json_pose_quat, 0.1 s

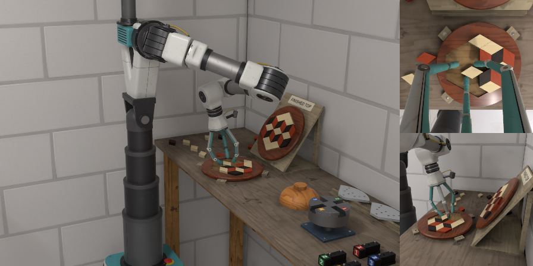R 332 -103 836, 27 0 -96, -48 -87 -14, 43, tips 0 -28 199, 24 14 200, -24 14 200. Base. Camera -618 -1912 1596, 40 87 -30, 91 -42 0
{"arm": {"position": [0.332, -0.103, 0.836], "rotation": [0.038, -0.957, 0.256, -0.132], "gripper": 0.043, "thumb": [0.000, -0.028, 0.199], "index": [0.024, 0.014, 0.200], "middle": [-0.024, 0.014, 0.200]}, "base": [0.000, 0.000, 0.000]}

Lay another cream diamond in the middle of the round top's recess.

{"arm": {"position": [0.342, -0.116, 0.837], "rotation": [0.039, -0.956, 0.257, -0.137], "index": [0.024, 0.015, 0.200]}}
